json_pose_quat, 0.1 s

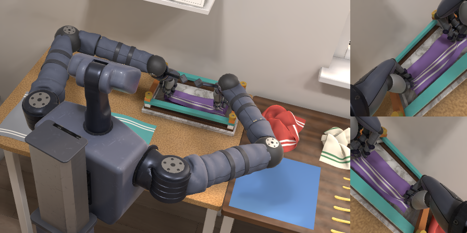R 638 -98 845, 0 0 -100, 89 46 0, 0, tips 13 38 125, 21 50 126, 3 50 125, -13 47 122, -27 49 110. L 589 80 847, 0 0 -100, -100 -6 0, 0, tips 15 -37 125, 21 -50 126, 4 -50 126, -13 -47 122, -28 -49 109. Base. Camera -729 -630 2144, 65 33 -69, 52 -85 8
{"right": {"position": [0.638, -0.098, 0.845], "rotation": [0.001, -0.521, -0.853, -0.002], "gripper": 0.000, "thumb": [0.013, 0.038, 0.125], "index": [0.021, 0.050, 0.126], "middle": [0.003, 0.050, 0.125], "ring": [-0.013, 0.047, 0.122], "little": [-0.027, 0.049, 0.110]}, "left": {"position": [0.589, 0.080, 0.847], "rotation": [0.000, -0.728, 0.686, -0.002], "gripper": 0.000, "thumb": [0.015, -0.037, 0.125], "index": [0.021, -0.050, 0.126], "middle": [0.004, -0.050, 0.126], "ring": [-0.013, -0.047, 0.122], "little": [-0.028, -0.049, 0.109]}, "base": [0.000, 0.000, 0.000]}

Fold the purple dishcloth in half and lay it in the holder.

{"right": {"position": [0.633, -0.099, 0.842], "rotation": [0.001, -0.521, -0.854, -0.002], "thumb": [0.018, 0.069, 0.110], "index": [0.019, 0.032, 0.118], "middle": [0.005, 0.041, 0.121], "ring": [-0.013, 0.048, 0.122], "little": [-0.027, 0.050, 0.109]}, "left": {"position": [0.583, 0.078, 0.845], "thumb": [0.018, -0.069, 0.111], "index": [0.019, -0.032, 0.117], "middle": [0.005, -0.041, 0.121]}}
